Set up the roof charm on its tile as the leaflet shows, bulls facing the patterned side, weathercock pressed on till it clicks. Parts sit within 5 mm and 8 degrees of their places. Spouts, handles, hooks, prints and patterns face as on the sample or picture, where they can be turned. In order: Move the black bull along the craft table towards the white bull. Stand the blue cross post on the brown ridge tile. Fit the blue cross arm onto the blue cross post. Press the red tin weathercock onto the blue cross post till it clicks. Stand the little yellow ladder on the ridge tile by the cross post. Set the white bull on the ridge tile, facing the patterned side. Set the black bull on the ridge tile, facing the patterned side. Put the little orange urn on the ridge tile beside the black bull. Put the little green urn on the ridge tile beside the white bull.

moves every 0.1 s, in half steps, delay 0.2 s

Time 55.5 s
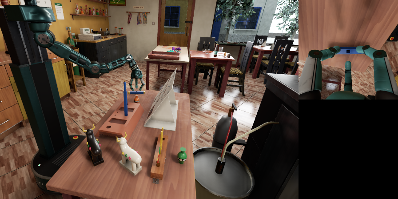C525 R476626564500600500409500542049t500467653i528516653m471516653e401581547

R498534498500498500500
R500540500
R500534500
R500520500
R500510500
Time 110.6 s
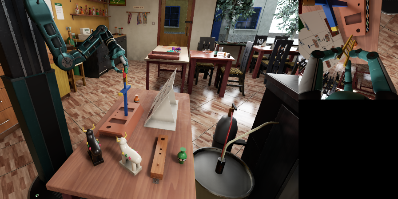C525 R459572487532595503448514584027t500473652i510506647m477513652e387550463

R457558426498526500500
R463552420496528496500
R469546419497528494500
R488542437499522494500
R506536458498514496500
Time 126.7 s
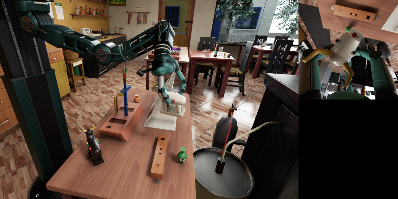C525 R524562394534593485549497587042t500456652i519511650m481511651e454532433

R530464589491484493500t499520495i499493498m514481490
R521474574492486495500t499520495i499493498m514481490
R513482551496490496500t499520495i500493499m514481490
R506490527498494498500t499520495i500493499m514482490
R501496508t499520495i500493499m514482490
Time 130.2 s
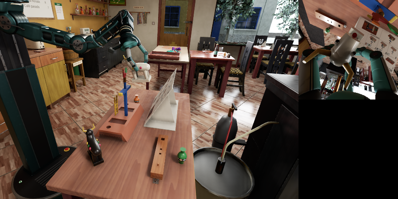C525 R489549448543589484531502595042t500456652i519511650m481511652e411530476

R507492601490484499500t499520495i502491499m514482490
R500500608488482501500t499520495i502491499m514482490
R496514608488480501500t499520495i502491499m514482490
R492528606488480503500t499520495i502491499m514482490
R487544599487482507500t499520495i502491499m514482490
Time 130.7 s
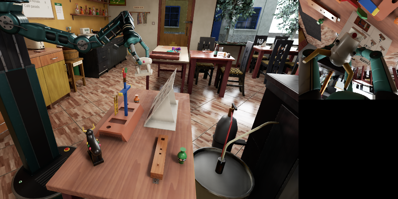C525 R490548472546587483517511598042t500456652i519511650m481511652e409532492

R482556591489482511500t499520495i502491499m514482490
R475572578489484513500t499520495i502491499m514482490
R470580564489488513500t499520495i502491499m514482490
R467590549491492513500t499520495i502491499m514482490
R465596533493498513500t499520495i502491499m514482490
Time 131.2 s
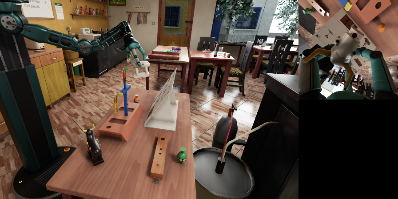C525 R485563496542589480500522597042t500456652i519511650m481511652e402540505

R463598513493504513500t499520495i502491499m514482490
R460598494493512509500t499520495i502491499m514482490
R458594476491522505500t499520495i502491499m514482490
R458586458492528501500t499520495i502491499m514482490
R463572440490534495500t499520495i502491499m514482490
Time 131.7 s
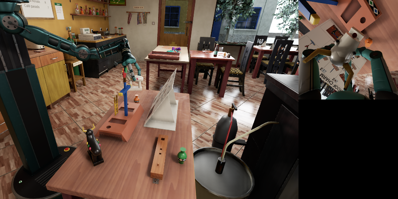C525 R475589501532591472501529596042t500456652i519511650m481511652e397549507

R468556431491536493500t499520495i502491499m514482490
R482536434494524495500t499520495i502491499m514482490
R495520445498510498500t499520495i502491499m514482490
R501514462t499520495i502491499m514482490
R502512476t499520495i502491499m514482490
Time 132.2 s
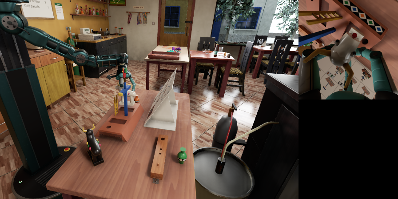C525 R468605485526587458526535590042t500456652i519511650m481511652e396554501

R501506490t499520495i502491499m514482490
Rt499520495i502491499m514482490
Rt499520495i502491499m514482490
Rt499520495i502491499m514482490
R500500500t499520495i502491499m514482490
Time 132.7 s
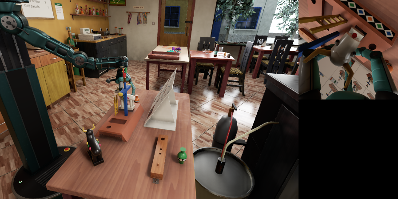C525 R468607480526587458526535590042t500456652i519511650m481511652e395555500

R498504500498500500500t499520495i502491499m514482490
R498506502t499520495i502491499m514482490
R498508502t499520495i502491499m514482490
R500506500t499520495i502491499m514482490
R500506500t499520495i502491499m514482490
Rt499520495i502491499m514482490
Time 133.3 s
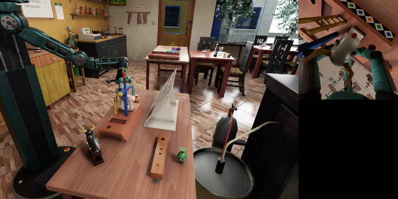C525 R468608480526587458526536589042t500456652i519511650m481511652e395555500

R498502504t499520495i502491499m514482490
R497500506t499520495i502491499m514482490
R495500508t499520495i502491499m514482490
R495500506t499520495i502491499m514482490
R498502500506498501500t499520495i501491499m514482490
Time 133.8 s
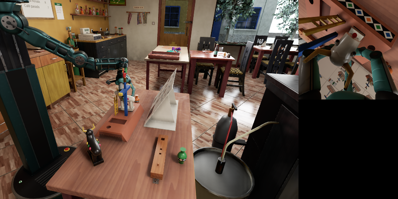C525 R467609481526587458526536590042t500456652i519511650m481511652e395555500

R501504494510498503500t499520495i501491499m514482490
R501506490512500503500t499520495i501490499m514482490
R503504490512500503500t499520495i501490499m514482490
R503506490510500501500t499520495i501491499m514482490
R503506492508500501500t499520495i502491499m514482490
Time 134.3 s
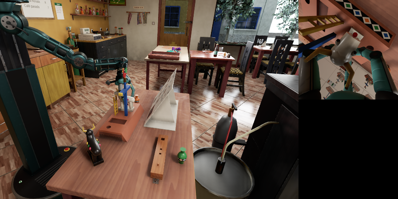C525 R467611480525590464525530592042t500456652i519511650m481511652e395557498

R501506494506502503500t499520495i502491499m514482490
Rt499520495i502491499m514482490
R500502500500500500500t499520495i502491499m514482490
Rt499520495i502491499m514482490
Rt499519495i501493499m515485490
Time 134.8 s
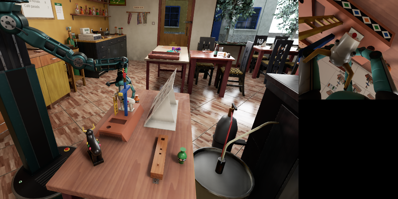C525 R468612479523592469526525593042t500456652i519511650m481511652e395557496

Rt500509498i500496499m507492496
Rt500499500i501500500m500500501
Rm499501500
Rt500499500i502501500m499501500
Rt500499500i503502501m498501500
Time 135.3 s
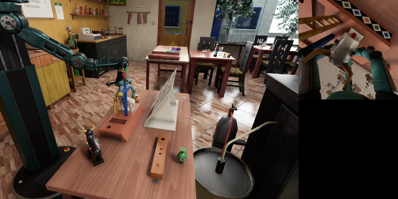C525 R468612479524592468525526593046t500453652i519511650m479512652e395557496

Rt500498500i504502501m497502500
Rt500492500i516509502m486508500
Rt500487500i522513502m478513500
Rt500490500i519511501m480511500
Rt500497500i512507500
Rt500502500
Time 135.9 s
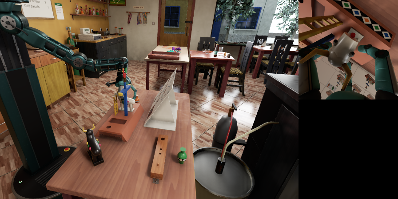C525 R468612479524592468525526593084t500441653i539523653m460523652e395557496

Rt500504500
Rt500504500
Rt500505500
Rt500505500
Rt500503500
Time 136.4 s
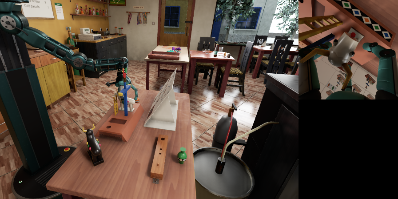C525 R468612479524592468525526593088t500445653i544526652m456526652e395557496

hold
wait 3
R498494502
R495484506
R491464511
R486442519
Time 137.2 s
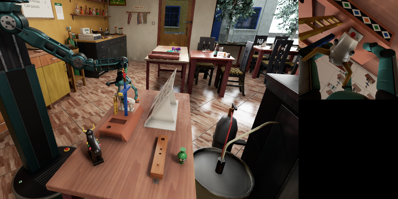C525 R467611479524592468525526593087t500448653i544526652m456526652e395557496

R483424529499496494500
R487412535495492484500
R484406541494486475500
R480404544495478471500
R472406546496470474500
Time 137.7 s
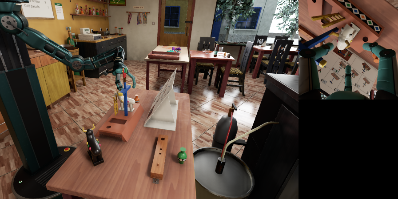C525 R464592486532589468523525594087t500448653i544526652m456526652e391561499

R466408545498460480500
R473410528497452488500
R490412499495448491500
R501420462493460491500
R505434428491480489500
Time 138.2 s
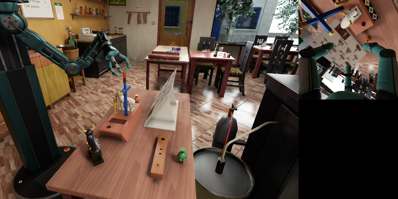C525 R458565496559580485490526596087t500448653i544526652m456526652e381570502

R500444408493496489500
R493454399495506488500
R485466398495512489500
R477476398497514492500
R473484395499514494500
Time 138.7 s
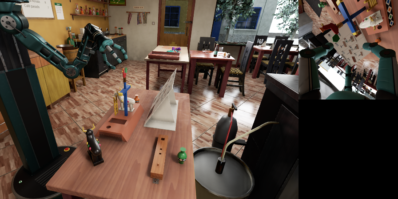C525 R457551473566573483488533594087t500448653i544526652m455526652e384571491

R469496395498514498500
R465510398500512504500
R461520402501512508500
R458532406503508512500
R458546410504504518500
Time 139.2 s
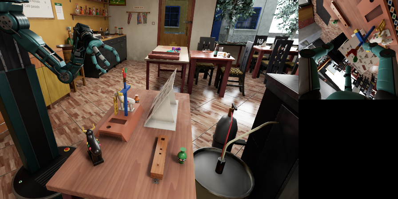C525 R449551445564573475499533594087t500448653i544526652m455526652e382573477

R459558416506500523500
R463566420508498523500
R467572423510498523500
R473574425512496523500
R479576426514496521500
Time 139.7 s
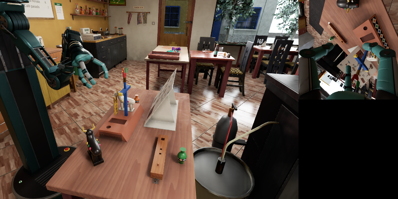C525 R438567423549585481493526596087t500448653i544526652m455526652e374577462

R483576422514498517500
R489574419515502513500
R492572417515504507500
R495566419514506503500
R497560421512508501500
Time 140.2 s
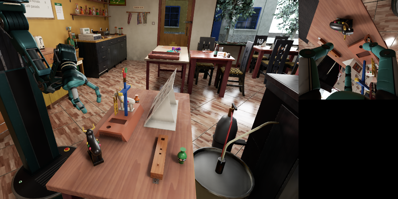C525 R433587402535593494489510599087t500448653i544526652m455526652e369577451

R498546438508510499500
R498528458504508496500
R500514478
R501504492
hold
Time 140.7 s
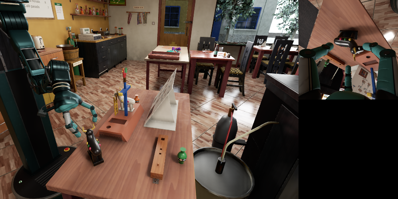C525 R433598388535594500495502600087t500448653i544526652m455526652e367575444

hold
R500502500
R502510500
R504522498500502500500
R510540497
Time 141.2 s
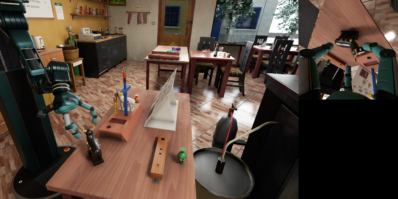C525 R433599387536593499495503600087t500448653i544526652m455526652e367575444

R514554495
R517562491
R517562490
R517556491500500500500
R513546493
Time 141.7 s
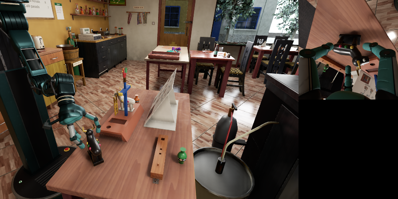C525 R436612386535594499496503600087t500448653i544526652m455526652e367576445

R509532495
R506522497
hold
hold
hold
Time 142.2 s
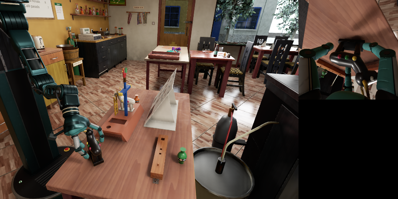C525 R439621384535594499496503600087t500448653i544526652m455526652e368575445

hold
Rt500505500i496497500m504497500
hold
Rt500505500i496497500m504497500
Rt500505500i496498500m504498500
Rt500505500i496498500m504498500
Rt500505500i496498500m504498500
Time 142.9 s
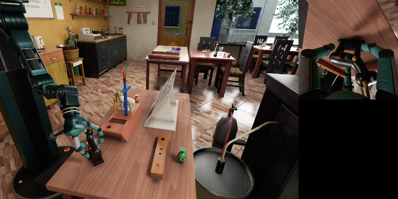C525 R439621384535594499496503600077t500453653i540523652m460523652e368575445

Rt500505500i496498500m500500501
Rt500505500i496498500m499500500
Rt500505500i496498500
Rt500505500i496498500
Rt500505500i496498500
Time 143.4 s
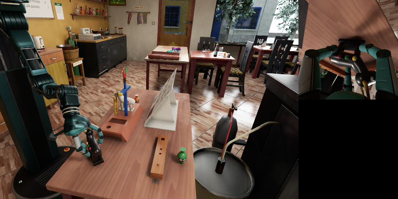C525 R439621384535593499496503600067t500461653i535520652m461523653e368575445

Rt500505500i496498500
Rt500505500i496498500
Rt500505500i496498500
Rt500505500i496498500
Rt500505500i496498500
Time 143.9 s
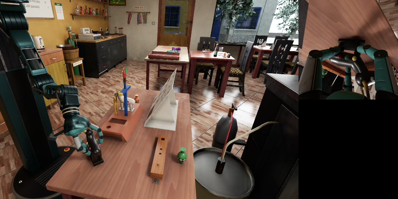C525 R439621384535594499496503600058t500469653i530517652m461523652e368575445

Rt500501500i499500500
Rt500506497i493496497m510494498
Rt500511495i485492494m518489496
Rt500516493i480489491m524487493
R500500500i485492493
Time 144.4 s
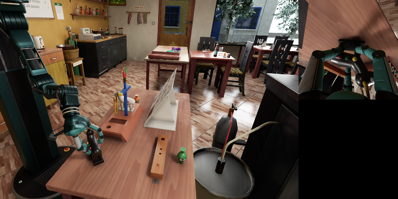C525 R439621384535594499496503600050t500474652i525514651m461522652e368575445

Rt500515494i490494495m525486492
Ri491495496
Ri491496497m523486493
Rm523486493
R500494500i491496496m522486493
R500484500i491497496m522485493
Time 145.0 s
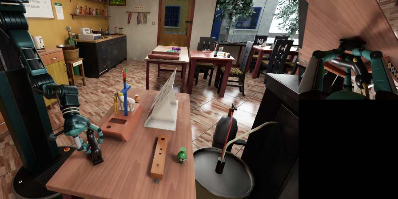C525 R439621384535593499496503600043t500477651i518511649m462522652e368575445

R504464504500496502500i491497496m522485493
R507446513497490506500t499514494i491497497m522485493
R514436527500480504500t499514494i491498497m522484493
R522438544508468499500t499514494i491498497m522484493
R527448557513458493500i491498497m522484493
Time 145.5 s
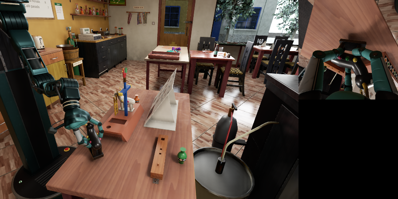C525 R440611387533594501488503599043t500477651i518511650m462522652e370574445

R528458563513456487500t499514495i491498497m522484493
R530468571511456485500t499514495i491498497m522483493
R531480581508456483500t499514494i491499497m521483493
R530494591503458484500t499514494i491499497m521483493
R527508597499462488500t499514494i491499497m521483493
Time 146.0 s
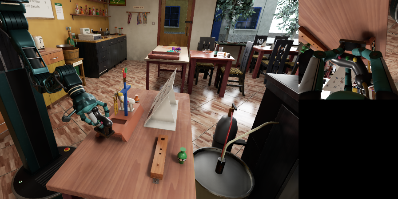C525 R448601406538590523451498587043t500477652i518511650m462522652e370574445

R524514595497468492500t499514494i492499497m521483493
R518518590496474496500t499514493i492500497m521483492
R515518576496482498500t499514494i492500498m521483493
R519516556t499514494i492500498m521482493
R521512538500498500500t499514494i492501498m521482493
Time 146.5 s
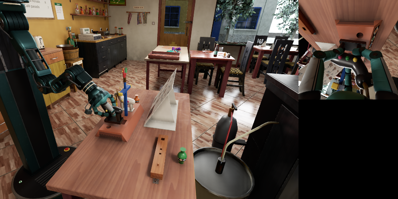C525 R454604430536588531429504570043t500477651i518511650m462522652e368579455

R516512524t499514494i492501498m521482493
R509510513t499514494i493501498m521482493
Rt499514494i493501498m521482493
Rt499514494i492502498m521482493
Rt499514494i492502498m521482492
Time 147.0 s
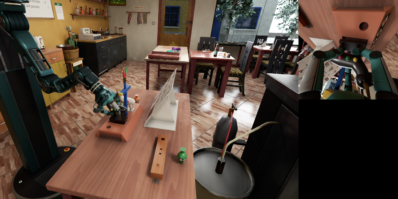C525 R458607436536588531428504570043t500477651i519511650m462522652e369579458

Rt499514494i493502498m521481492
R498500500t499514494i493502498m521481492
R496504502498500500500t499514494i493503498m521481492
R496506502496500502500t499514494i492503498m520481492
R498506502t499514494i492503498m520481492
R500506500t499514494i492503498m520480492
R500506500t499514494i493504498m520480492
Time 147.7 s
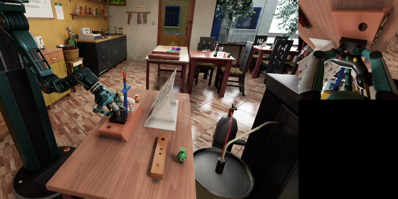C525 R457608436535589530429505570043t500477651i519511650m462522652e368580459

R498504500t499514494i493504498m520480492
R496500498t499514494i493504498m520480492
R494498495t499514494i492504499m520480492
R492498495t499514494i492504499m520480492
R494502497498500502500t499514494i492504499m520480492
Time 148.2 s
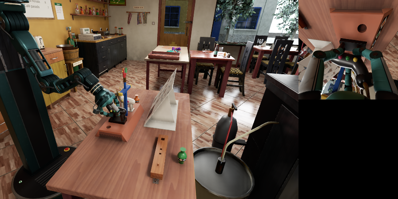C525 R457609436535589529428505570043t500477651i519511650m462522652e368580459

R500502502493500505500t499514494i492504498m520480492
R505504507491500507500t499514494i492504498m520480492
R507504507491500507500t499514494i492504498m520480492
R505506507491500507500t499514494i492504498m520480492
R505506507491500505500t499514494i492505498m520480492
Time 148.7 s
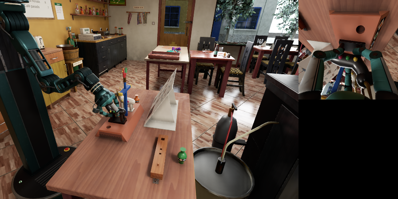C525 R456610436532591525428506569043t500477651i519511651m462522652e369580460

R505508507493500505500t499514494i492505498m520480492
Rt499514494i492505498m520480492
Rt499514494i492505498m520480492
Rt499514494i492505499m520480493
Rt499514494i492505499m520480493
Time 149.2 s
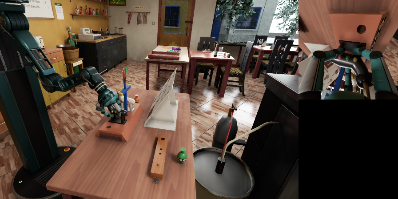C525 R457612438528594521428506569043t500477651i519511650m462522652e370579461

R500502500t499511495i495501499m518486495
Rt500504499i498501500m506493499
Rt500499500i501500500m500500501
Rt500499500i501501500m499500500
Rt500498500i502501500m499500500
Rt500498500i503502500m499501500
Rt500493500i507504501m497502500
Rt500482500i518510501m491505500
Rt500479500i521512501m487507500
Rt500482500i518510501m488507500
